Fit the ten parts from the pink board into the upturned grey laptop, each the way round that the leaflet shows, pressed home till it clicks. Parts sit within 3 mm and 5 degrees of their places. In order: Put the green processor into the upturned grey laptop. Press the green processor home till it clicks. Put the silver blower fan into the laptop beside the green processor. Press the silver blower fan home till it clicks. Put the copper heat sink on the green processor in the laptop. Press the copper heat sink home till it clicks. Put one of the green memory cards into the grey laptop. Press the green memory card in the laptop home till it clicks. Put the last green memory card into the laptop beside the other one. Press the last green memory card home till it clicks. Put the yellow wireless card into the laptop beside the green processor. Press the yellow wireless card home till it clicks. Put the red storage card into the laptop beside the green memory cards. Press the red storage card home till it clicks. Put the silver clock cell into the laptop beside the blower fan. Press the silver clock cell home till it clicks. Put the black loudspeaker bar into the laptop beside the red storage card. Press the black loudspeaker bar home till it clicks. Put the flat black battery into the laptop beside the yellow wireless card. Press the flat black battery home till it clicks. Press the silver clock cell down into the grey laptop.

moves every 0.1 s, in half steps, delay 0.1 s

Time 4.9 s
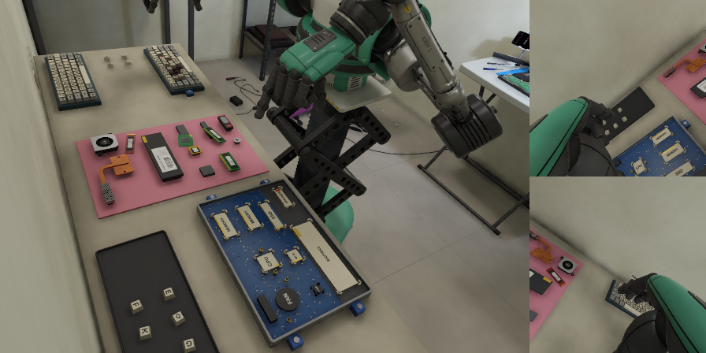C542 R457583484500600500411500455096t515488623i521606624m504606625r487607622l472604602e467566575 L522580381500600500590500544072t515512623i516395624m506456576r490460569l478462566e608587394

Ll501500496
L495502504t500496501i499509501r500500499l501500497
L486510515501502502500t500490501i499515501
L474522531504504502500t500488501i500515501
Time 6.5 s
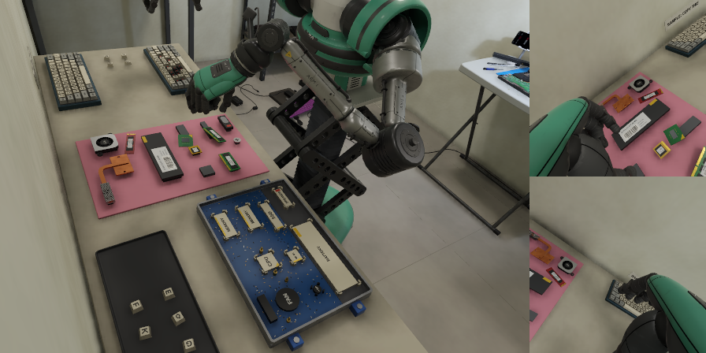C542 R457583484500600500411499455096t515488623i521606624m504606625r487607622l472604602e467566575 L483614425495597522596499527030t515484624i515422625m506457574r490459566l478460560e581609398

L439566570510508505500
L448572559508508503500
L463578540507504502500
L480576523504502502500
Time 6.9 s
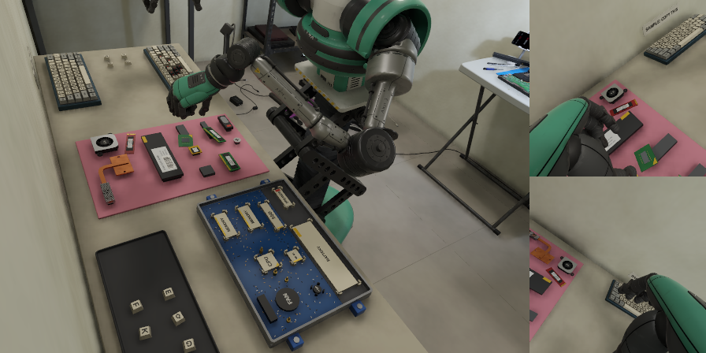C542 R457583484500600500411500455096t515488623i521606624m504606625r487607622l472604602e467566575 L470630440494596529598500521030t515484624i515422625m506457574r490459566l478460560e570619406

L492564509
L498544501
hold
L502506499
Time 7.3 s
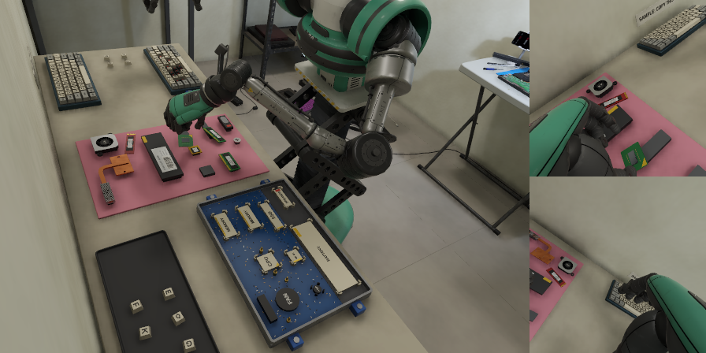C542 R457583484500600500411500455096t515488623i521606624m504606625r487607622l472604602e467566575 L469640441494595530598500521030t515484624i515422625m506457574r490459566l478460560e572622408

hold
hold
L502516499
L504532499499500498500
L506542500500502497500
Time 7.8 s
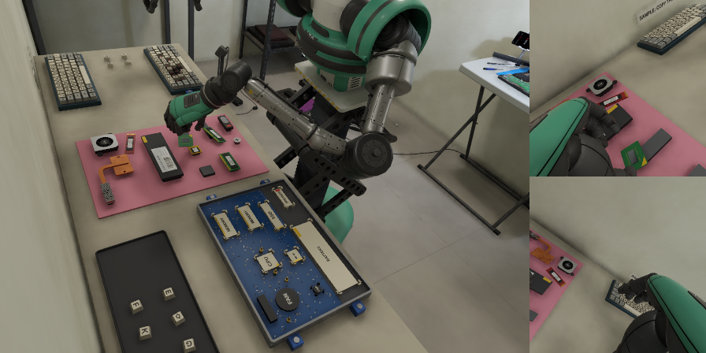C542 R457583484500600500411500455096t515488623i521606624m504606625r487607622l472604602e467566575 L469641441494595529598500521030t515484624i515422625m506457574r490459566l478460560e573623408

L504540499
L503534500
L503524500
L500512500
